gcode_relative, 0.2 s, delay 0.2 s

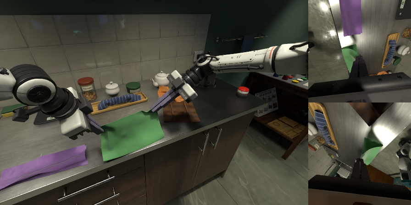R 573 -237 1036, 18 73 -66, -93 -8 -35, 2. L 551 -11 1031, 36 -31 -88, 93 8 35, 2. Base. Head -25 33. Camera 151 -37 1372, 76 -35 -55, -42 -91 0

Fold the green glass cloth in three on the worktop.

T1 G91 G1 X10.9 Y1.2 Z-13.1 A0.4 B-3.2 C-0.1 S4.0
T2 G91 G1 X10.2 Y1.2 Z-13.1 A0.4 B-3.2 C0.0 S4.0
